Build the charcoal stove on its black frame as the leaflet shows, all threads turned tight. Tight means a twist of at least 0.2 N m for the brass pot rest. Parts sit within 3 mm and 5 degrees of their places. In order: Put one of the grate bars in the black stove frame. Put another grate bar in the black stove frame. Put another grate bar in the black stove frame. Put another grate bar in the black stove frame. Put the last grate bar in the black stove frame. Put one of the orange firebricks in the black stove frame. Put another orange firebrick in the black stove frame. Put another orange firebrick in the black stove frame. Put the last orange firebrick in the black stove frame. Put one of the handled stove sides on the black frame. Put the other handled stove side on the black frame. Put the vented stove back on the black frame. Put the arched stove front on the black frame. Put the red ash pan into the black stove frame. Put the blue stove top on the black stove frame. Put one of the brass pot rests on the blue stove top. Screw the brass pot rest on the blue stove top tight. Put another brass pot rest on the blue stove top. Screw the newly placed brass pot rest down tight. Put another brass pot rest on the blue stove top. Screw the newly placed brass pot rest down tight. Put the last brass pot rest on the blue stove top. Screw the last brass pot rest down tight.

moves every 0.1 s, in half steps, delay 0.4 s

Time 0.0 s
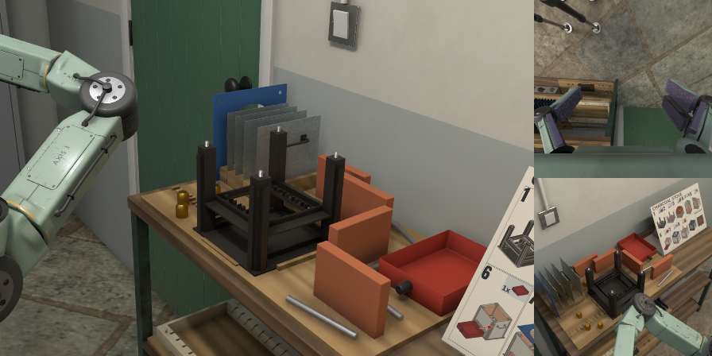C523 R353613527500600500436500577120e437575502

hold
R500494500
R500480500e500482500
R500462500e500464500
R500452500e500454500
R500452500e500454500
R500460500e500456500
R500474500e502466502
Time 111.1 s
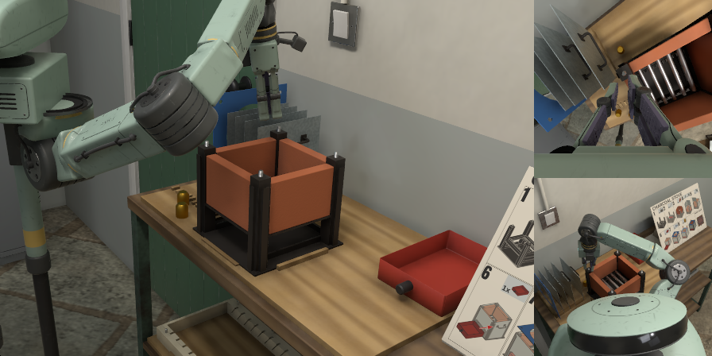C523 R505587551515598513515511402016e470565465

R519500549497466488500
R519508547499470488500
R516518533499480492500
R513522519500490496500
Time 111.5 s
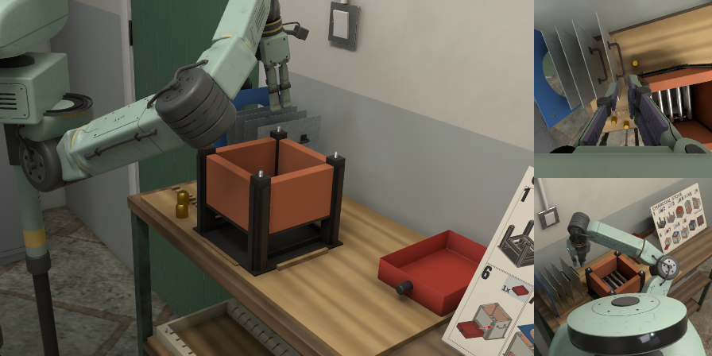C523 R510585563519597516542507410016e476565473

R507516510500496498500
hold
hold
hold
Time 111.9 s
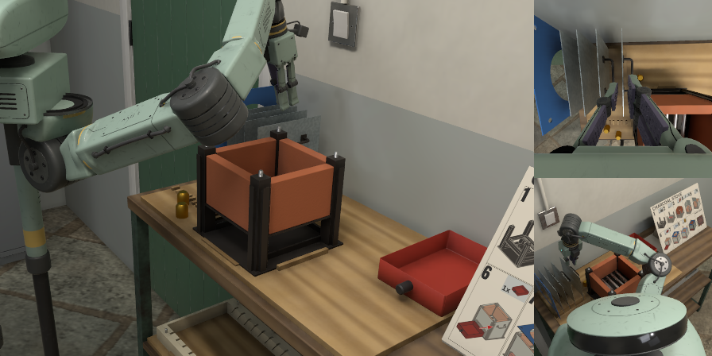C523 R514587571522596518559502419016e481566480

hold
hold
hold
R504516502
R508532505
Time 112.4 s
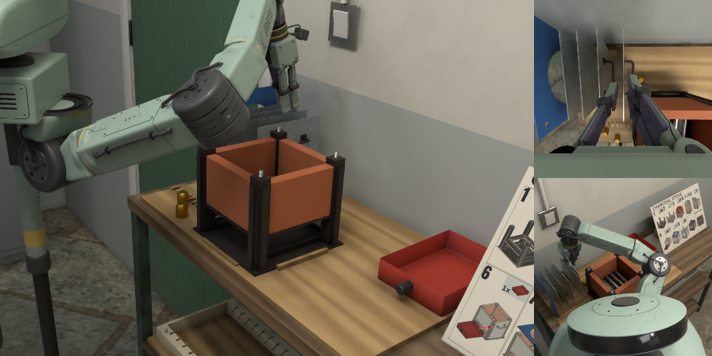C523 R514589572522596519559502420016e481567480

R511540507
R511538507e512526501
R506530506e510524499
R504522504e504512498
R502510502
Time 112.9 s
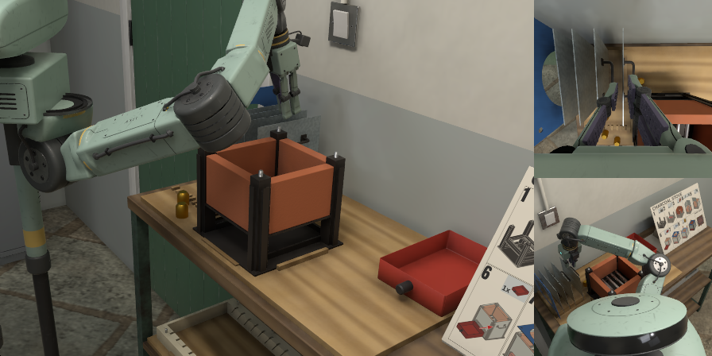C523 R515593572522596519559502420016e482569480

hold
hold
R500500500502500500484
hold
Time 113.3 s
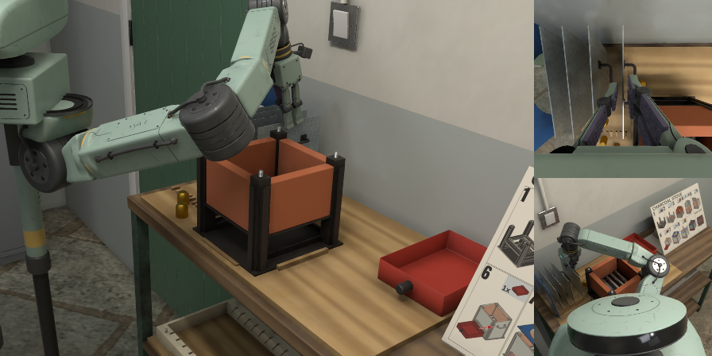C523 R517599574522596519559502419016e484573480

hold
hold
hold
hold
hold
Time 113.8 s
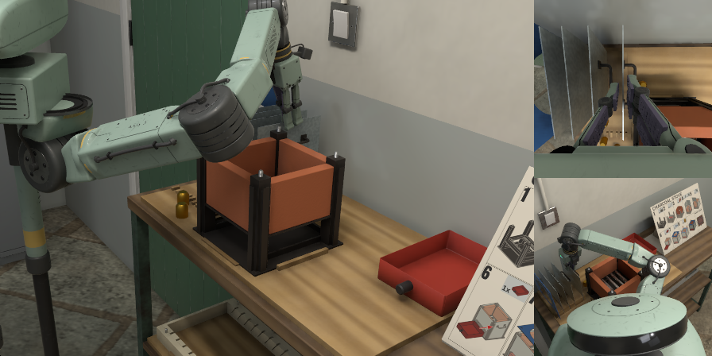C523 R517599574522596519559502419009e484573480

hold
hold
hold
hold
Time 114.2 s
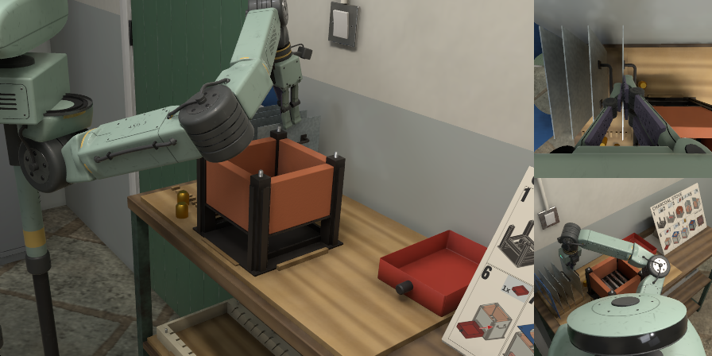C523 R517599574522596519560502420001e484573480

hold
R500474500
R502448498
R500424498
R497412492502502500500
R495400482506502500500
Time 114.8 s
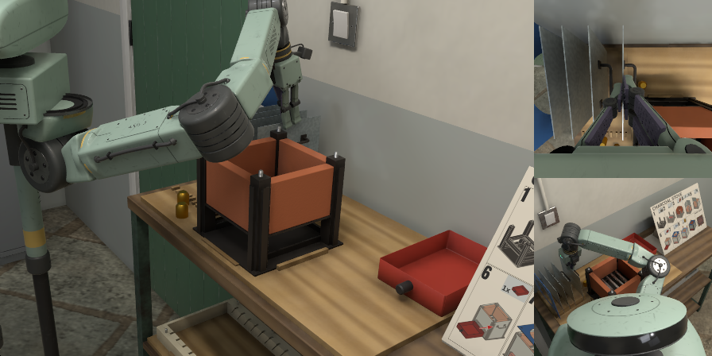C523 R517599574522596519560502420001e484573480

R494394470510504499500
R493394460512504501500
R493398454514504501500e479476487
R495400448514506501500e479480485
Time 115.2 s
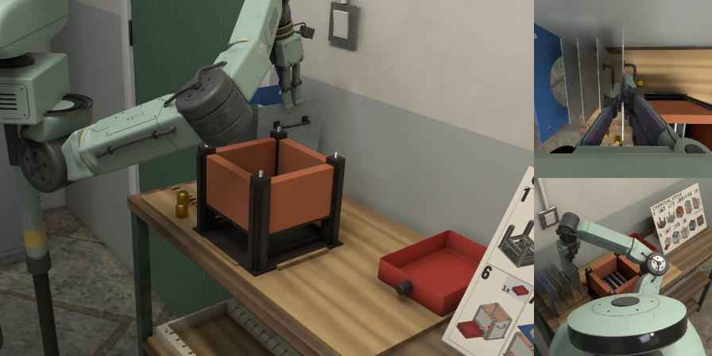C523 R517585573522596519559503419001e482566483

R496406440512506499500
R501422428508504499500
R504438414504502498500
R511466401500500494500
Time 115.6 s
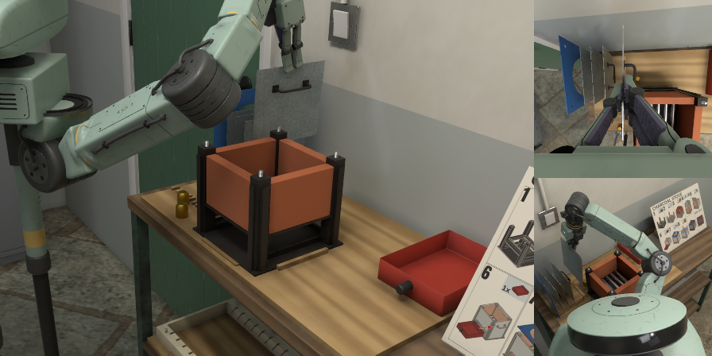C523 R515563565521594526557510418001e477560481

R517488393497498488500
R521498388497496482500
R521498388495496478500e449518429
R521498388493496482500e448512437
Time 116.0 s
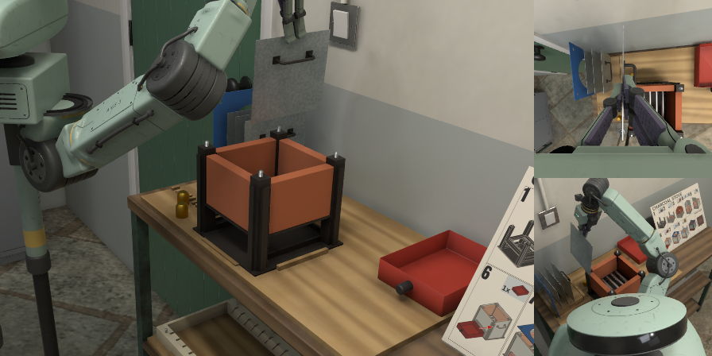C523 R515547550522592532555515418001e471555476

R521500388491498491500e457510453
R521512392490498503500e458498467
R521524394487498511500e464492478
R512526413487500515500e479494489
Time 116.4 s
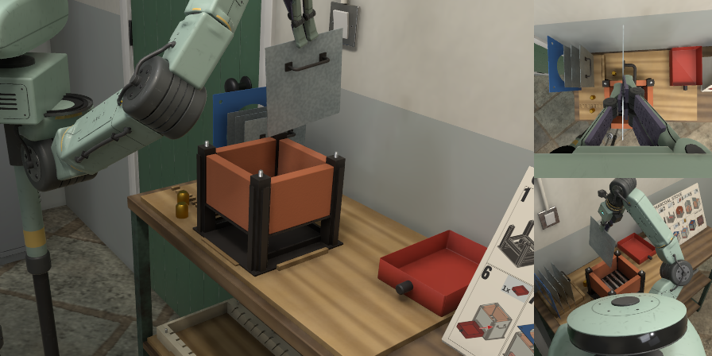C523 R519546528532590530558507419001e464559463

R504528436487500515500e482490495
R494524468491500511500e484492495
R487518493494500506500e487500493
R490508505
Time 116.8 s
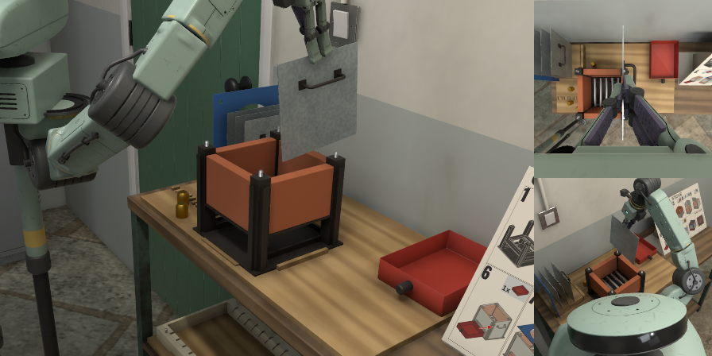C523 R524548504531592524560501420001e455559455

R496502502
hold
hold
hold
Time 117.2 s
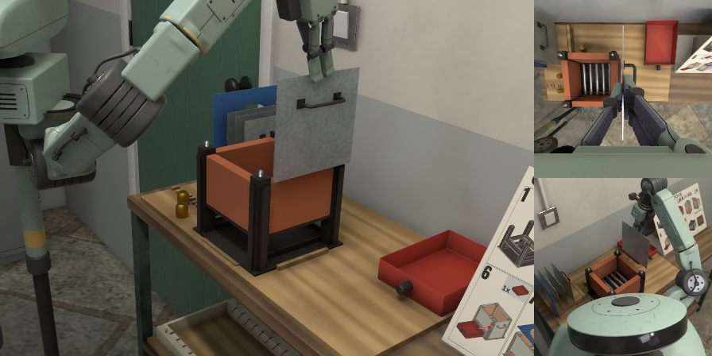C523 R523554496524595518560500420001e452559454

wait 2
R493500509
R485502517
R483504519
R485504517
R491508511
